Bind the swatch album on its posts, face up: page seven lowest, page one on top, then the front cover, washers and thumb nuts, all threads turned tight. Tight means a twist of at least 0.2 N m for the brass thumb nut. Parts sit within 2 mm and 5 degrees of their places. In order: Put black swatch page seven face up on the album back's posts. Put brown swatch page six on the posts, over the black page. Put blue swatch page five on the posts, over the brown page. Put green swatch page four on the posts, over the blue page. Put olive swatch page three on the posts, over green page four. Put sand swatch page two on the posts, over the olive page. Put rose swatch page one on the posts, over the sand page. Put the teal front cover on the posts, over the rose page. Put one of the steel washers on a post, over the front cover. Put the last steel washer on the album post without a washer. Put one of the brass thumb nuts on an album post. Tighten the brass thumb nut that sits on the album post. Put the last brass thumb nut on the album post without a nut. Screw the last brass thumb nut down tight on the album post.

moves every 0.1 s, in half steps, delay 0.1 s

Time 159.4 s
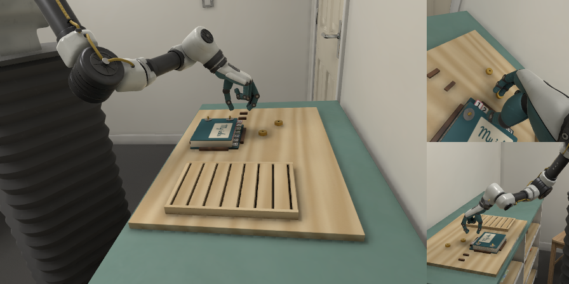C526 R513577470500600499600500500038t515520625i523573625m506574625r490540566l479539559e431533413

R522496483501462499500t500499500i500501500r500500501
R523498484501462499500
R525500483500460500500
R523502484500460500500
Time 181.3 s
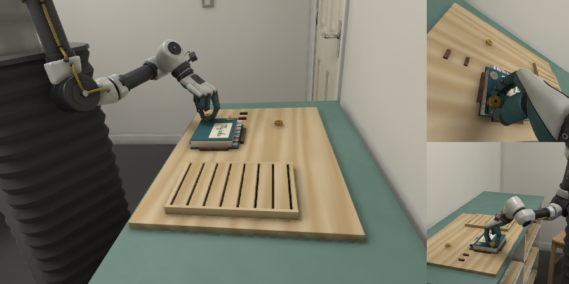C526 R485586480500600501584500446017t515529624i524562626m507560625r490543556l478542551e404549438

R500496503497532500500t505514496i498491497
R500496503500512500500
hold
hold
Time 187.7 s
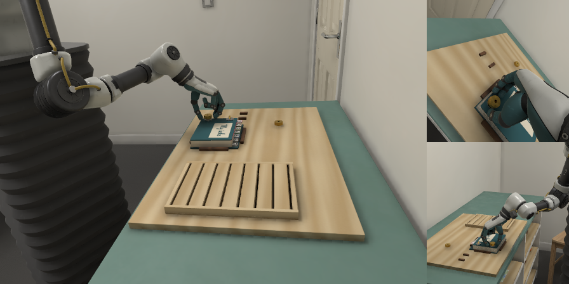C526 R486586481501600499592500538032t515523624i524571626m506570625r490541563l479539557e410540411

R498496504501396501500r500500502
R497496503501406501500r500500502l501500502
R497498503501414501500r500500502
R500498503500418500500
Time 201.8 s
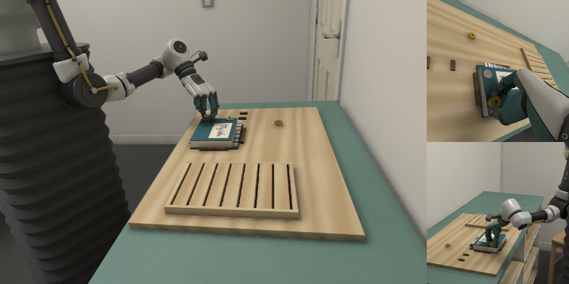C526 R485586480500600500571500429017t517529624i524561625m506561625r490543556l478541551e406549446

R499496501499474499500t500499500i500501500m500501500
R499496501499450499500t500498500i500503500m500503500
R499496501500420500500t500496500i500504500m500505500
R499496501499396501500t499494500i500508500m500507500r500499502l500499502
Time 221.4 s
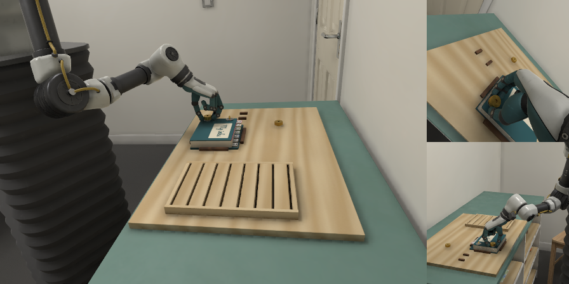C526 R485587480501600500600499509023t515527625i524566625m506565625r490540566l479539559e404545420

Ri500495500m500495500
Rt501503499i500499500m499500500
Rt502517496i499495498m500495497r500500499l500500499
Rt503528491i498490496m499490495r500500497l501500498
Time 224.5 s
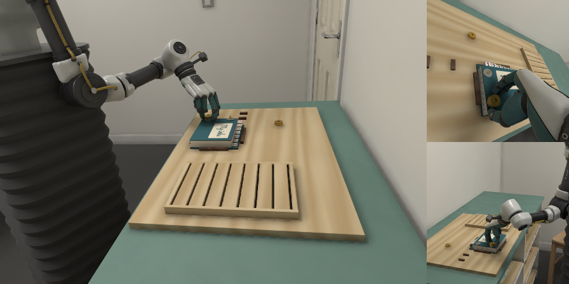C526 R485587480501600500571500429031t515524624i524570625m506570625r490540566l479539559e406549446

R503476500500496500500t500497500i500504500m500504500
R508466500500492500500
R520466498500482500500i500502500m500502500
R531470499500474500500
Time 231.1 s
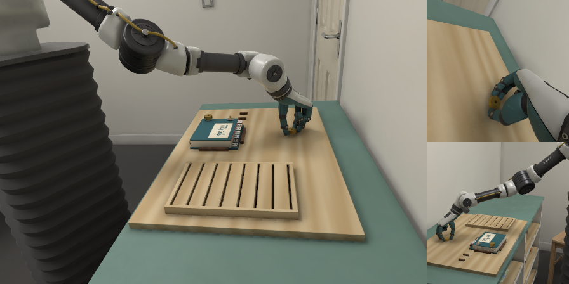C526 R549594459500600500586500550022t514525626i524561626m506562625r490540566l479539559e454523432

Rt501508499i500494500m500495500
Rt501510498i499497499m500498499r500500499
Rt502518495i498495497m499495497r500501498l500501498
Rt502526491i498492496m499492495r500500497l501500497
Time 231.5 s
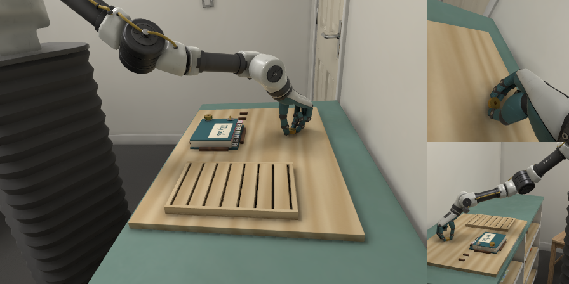C526 R549594459500600500586500550019t515526625i524559626m506560625r490540565l478539559e454523432

R497498503t502527491i498490496m499491495r500500497l501501497
R497492503i498489496m500490496r500500497l501501497
R497484503t502524492r500500497
R497476500m500489495r500500497l500500498
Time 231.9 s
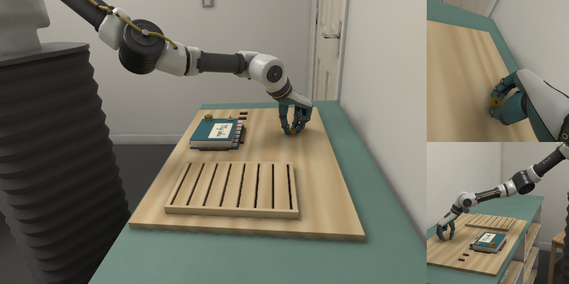C526 R549594459500600500586500550017t514528625i524559625m506561625r490540562l479540555e453523431

R496474501500496500500t502520494i499490497m499490496r500501497l500500498
R493478501500492500500t502517495i499492497m499491496r500501497l500501498
R490476504500484500500r500501497l500501498
R486474505500474500500l500501498
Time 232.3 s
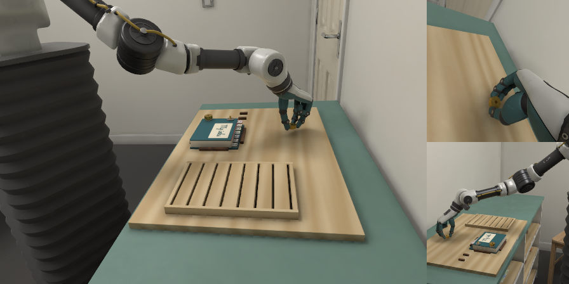C526 R549590459500600500583500555017t514528625i524559625m506561625r490541558l478541552e453521427

R480470508500466500500r500501498
R477466507500462500500
R474468510500460500500t502520494i498490497m500490496r500502499
R471470510500460500500t502522493m500489495
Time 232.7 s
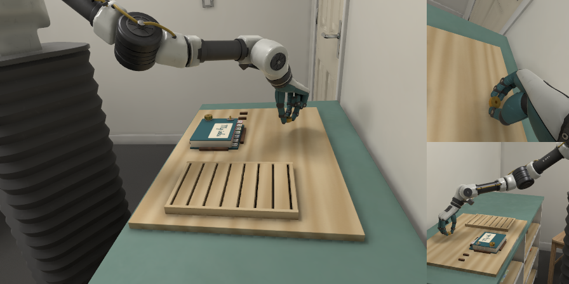C526 R545584461500600500566500575017t514528625i524559625m506561625r490542556l478541551e454517421

R470472511500460500500i498489496
R468476513501460501500t502524493
R467478514501460501500
R467480514500462500500
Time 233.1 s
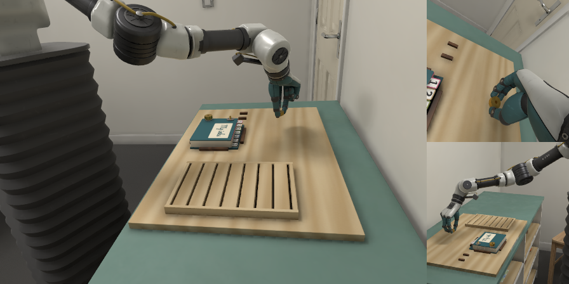C526 R540580463500600500545500589017t514528625i524559625m506561625r490543556l478541551e455515418

R465482512500460500500t503524492m499488495
R464486514500462500500
R464486514501462501500
R461488514499460501500
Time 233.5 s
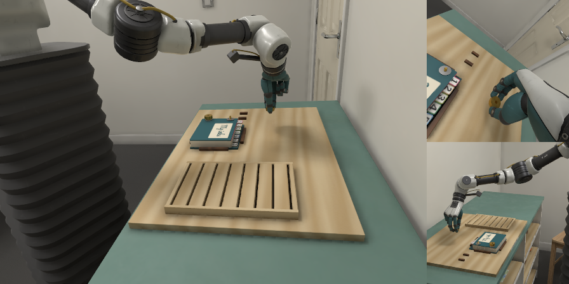C526 R533578466501600500518500598016t514529625i525559625m506561625r490543556l478541551e456513417

R464490514500460500500
R464492517500460500500
R462492515501462501500
R462494515499462501500
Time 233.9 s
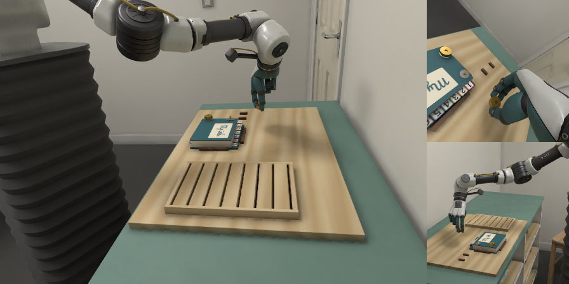C526 R525576469500600500485500599016t514529625i525559625m506561625r490543556l478541551e457513419

R464496514500462500500
R462498515500460500500
R461500514499460501500
R462500515499460501500
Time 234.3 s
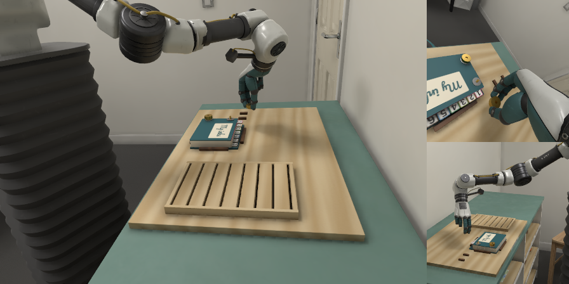C526 R517577472500600500458500591016t514529625i525559625m506561625r490543556l478541551e457515424

R464502514500462500500
R464504514500462500500
R464506514500460500500
R464508514500460500500
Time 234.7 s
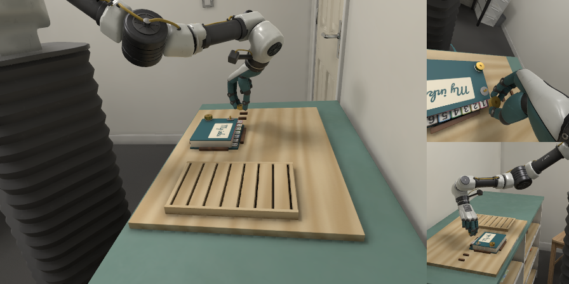C526 R510578475500600500434500575016t514529625i525559625m506561625r490543556l478541551e456518429

R465510512500462500500
R470510511499464501500
R474510510499470501500t504523492i497488496m500488494
R480506508500478500500
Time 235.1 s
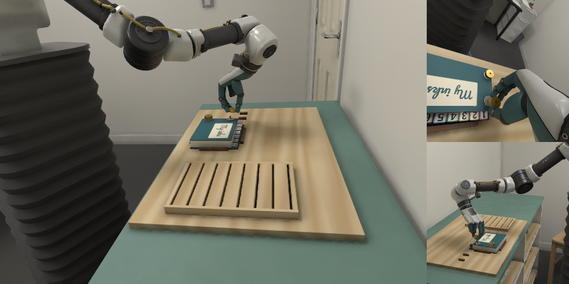C526 R505581477500600500417500556016t514529625i524559625m506561625r490543556l478541551e455522436

R487502504500486500500
hold
hold
R497496500
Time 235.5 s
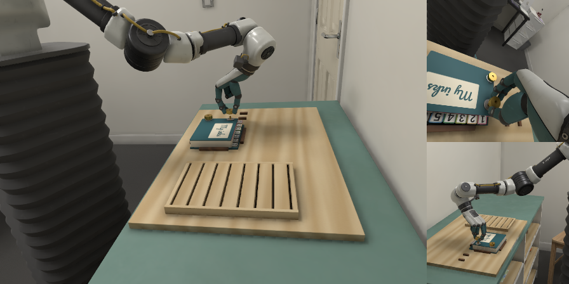C526 R503582478500600500414500551017t515528625i524559626m506560625r490543556l478541551e455523437

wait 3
R496498498
hold
hold
Rt501523492m500489495
hold
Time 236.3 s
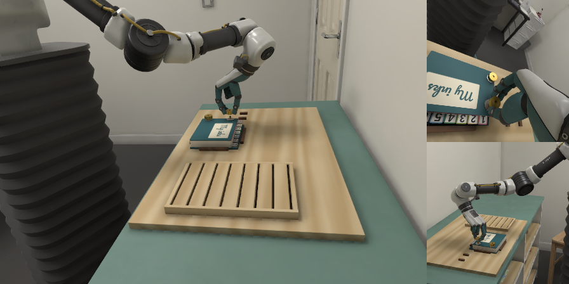C526 R503582478500600500414500551017t515528625i524559626m506560625r490543556l478541551e455523437

hold
R497498500
R497500500t502518495i498492497m499492497l500501500
R497502500
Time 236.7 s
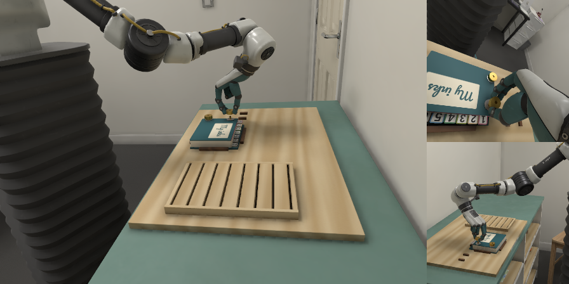C526 R503582478500600500414500551017t514528625i524559625m507561625r490543556l478541551e455523437

R499504501
R497502503
R496502504
R497502503
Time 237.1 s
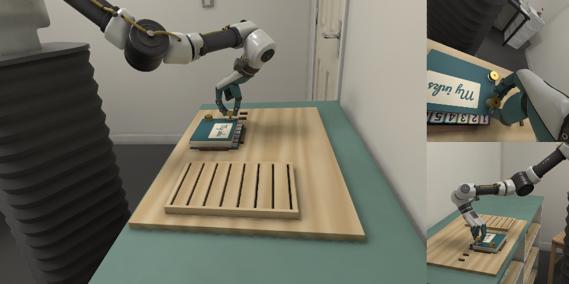C526 R503584478500600500414500551017t514528625i524559625m507561625r490543556l478542551e454523438

R497502503
R497502503
R496502501
Rt503520495i498490497m499490496
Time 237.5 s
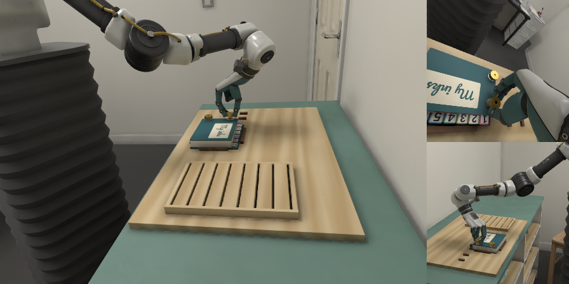C526 R503585478500600500414500551017t514528625i524559625m507561625r490543556l478542551e454524439

Rt503522493i498489496m499490495
R499496501t502518495i499492497m500492496
Rt502520494i499491496m500491496
Rt502518495i498492497m500492497
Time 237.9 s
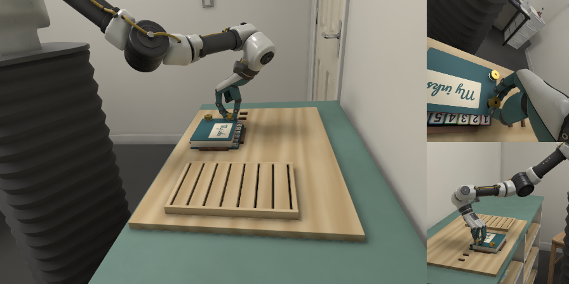C526 R503585478500600500414500551017t515527625i524559625m506560625r490543556l478542551e454524439

hold
Rt501517496m499493497
R496498501t501518495m499492496
R497500503t501520494i499490497m499491496
R497500503500504500500t502521494
R497500503500522500500
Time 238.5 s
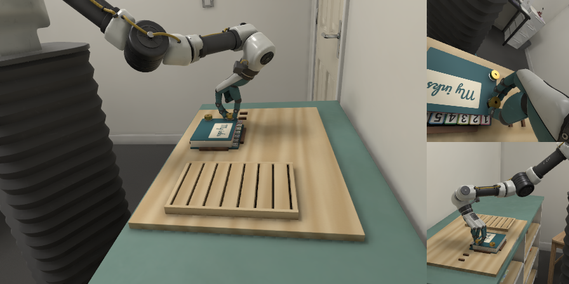C526 R503585478500600500414500551017t515527625i524559625m506560625r490543556l478542551e454524440

R499500501500546500500
R499500501500576500500
R499500501501596499500
R500500500501602499500
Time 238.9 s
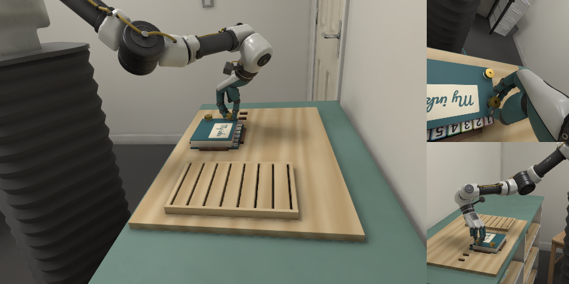C526 R503586478500600499433501575017t515528625i524559625m506560625r490543556l478542551e452523429

R500500500500600500500
R500500500500592500500
R500500500501582499500
R500500500501576499500
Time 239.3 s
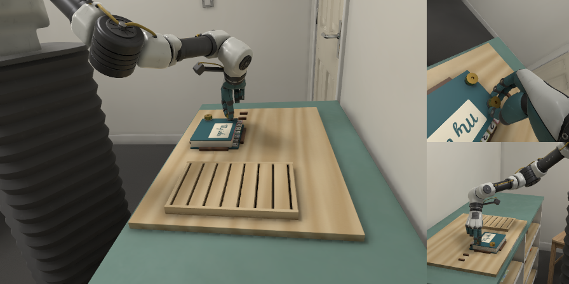C526 R504585478500600499497501600017t514528625i524559626m506561625r490543556l478542551e446518407

R500500500500574500500
R499500501501574499500
R499500501501576499500
R500500500500582500500
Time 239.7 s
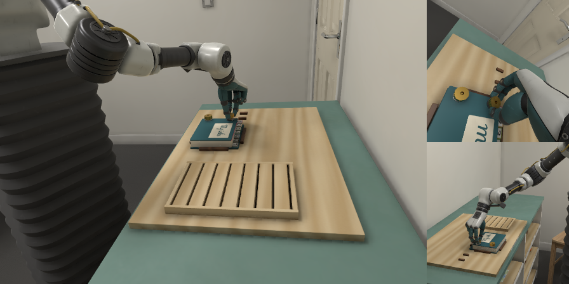C526 R504585478500600500548500588017t514528625i524559625m506561625r490543556l478542551e438520401

R500500500500590500500
R499500499499598499500
R499500499499606499500
R499500499500610500500
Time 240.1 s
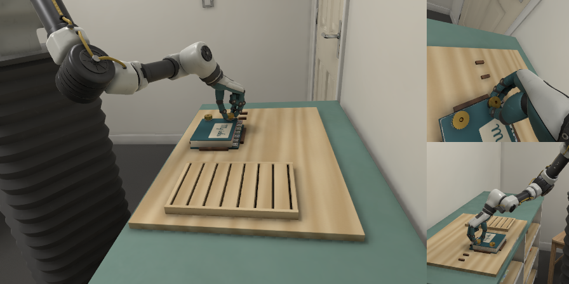C526 R504585478500600501590500543017t514528625i525559626m506561625r490543556l478542551e427533408

R499500499499614501500
R497500497497614500500
R497500497497614500500t504519494i497490496
R496500498497602500500
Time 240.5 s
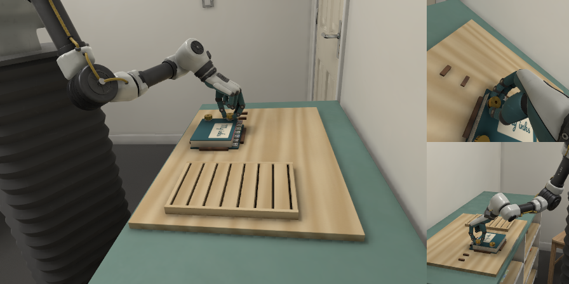C526 R504585478500600501594500467017t514528625i525559626m506561625r490543556l478542551e420544432

R496500498499580501500
R496500498499552501500
R496498498500524500500
hold
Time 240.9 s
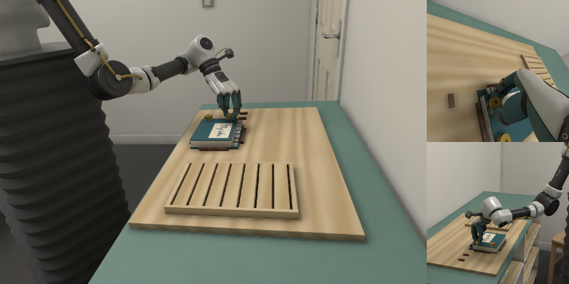C526 R504586477500600500558500419017t514528625i524559625m506560625r490543556l478542551e425544449

R496498501500500500500
hold
Rt501511498i499494498m500495498
R496496501t500501500i500499500m500499500
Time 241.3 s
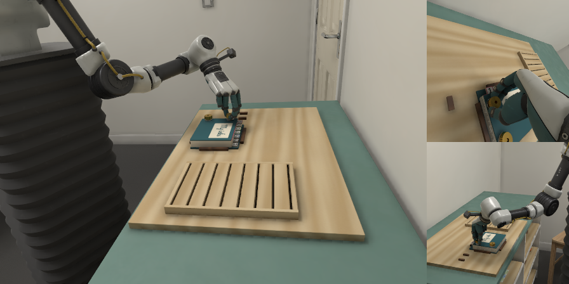C526 R504586477500600500557500418017t515528625i524559625m506561625r490543556l478542551e424544450

R494494503500488500500t500498500i500502500m500502500
R494494503500466500500t500496500i500504500m500504500
R499496501500436500500t500493499i500509499m500507499r500499502l500499501
R500496500500408500500t500497499i499509499m500507499r500498504l500499502
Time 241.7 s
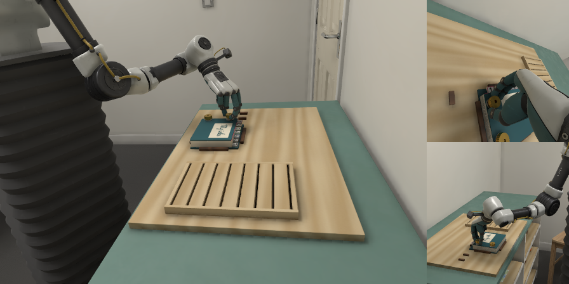C526 R503585478500600500570500428025t515524625i524564626m506564625r490543556l478542551e423545447

R500496500500390500500i500506500m500505500r500497505l501498505
R499496501500384500500t500502500i500501500m500502501r500499506l501499503
R499496501501382499500l501499505
R498494504501382499500i500499500r500500504
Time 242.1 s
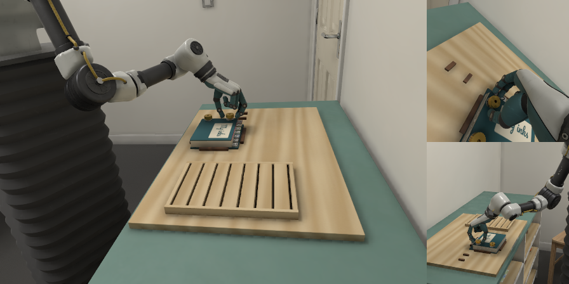C526 R504585477500600499600500497033t515523624i524570625m506570625r490540562l478540555e420543426

R498494504501388499500l501499503
R498494504503400500500r500500502l500500501
R498496504501412501500l500500501
R498496504500420500500l500500501
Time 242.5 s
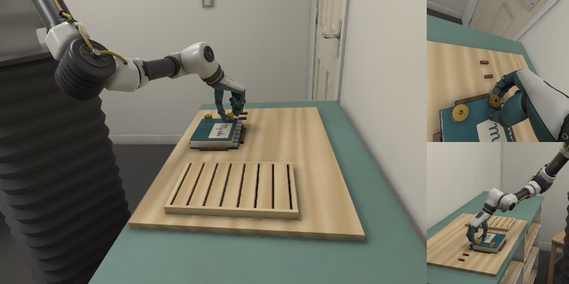C526 R503585478500600500574500567032t515523624i524570625m506570625r490540566l479539559e430528404

R500494503501424499500
R501494501501428501500
R501496501501428501500
R500496503500428500500
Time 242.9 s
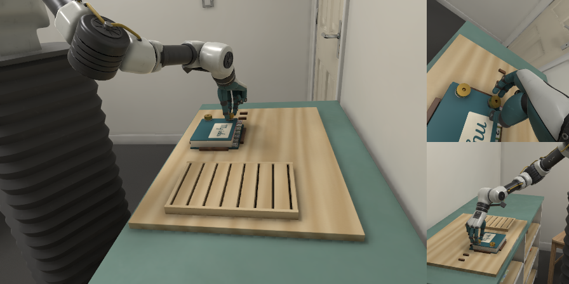C526 R503585478500600499529500596032t515523624i524570625m506570625r490541566l479539560e441517401

R500494503500424500500
R497494503500420500500t500505500i500496500m500495500
R497496503500410500500
R497496503500402500500t500505500i500495500m500495500
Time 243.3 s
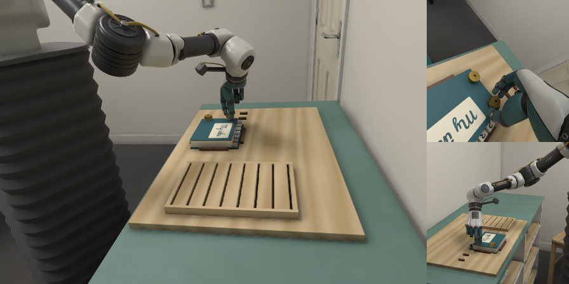C526 R503585478501600500466500594025t515527624i524567625m506567626r490541566l479539560e449520414

R497496503500412500500t500504500i500495500m500495500
R497496503499432501500t500499500i500495500m500495500
R496496501499462501500i500495500m500494500
R497496500497490500500i500495500m500500499
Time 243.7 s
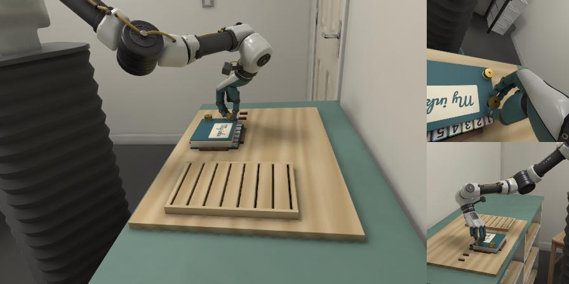C526 R503585478500600501425499567021t516526625i524561625m506561626r490541566l479539560e453523432

R499498499499522499500t499507499i500499500m500499499
R500498497499548499500t500513497i499498498m500497498r500500498l500500498
R500498497499576499500t500517496i498495498m500493498r500500497
R500498500500596500500t501515496i498494498m500492497l501500497
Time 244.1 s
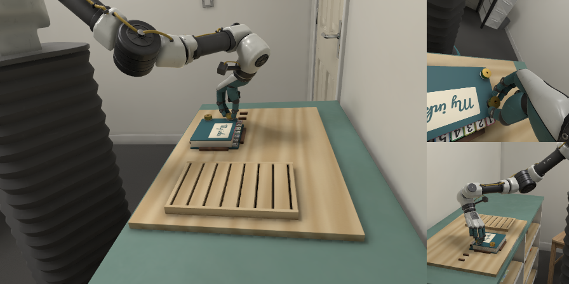C526 R503585478500600500442500581018t515528624i524561625m506562625r490541565l479539559e452523426

R499496501501596499500i499493498r500500497
R499498501501586499500r500500497l501501498
R499498501500580500500t502513496r500500497l500500498
R499498501500576500500r500500497l500500498
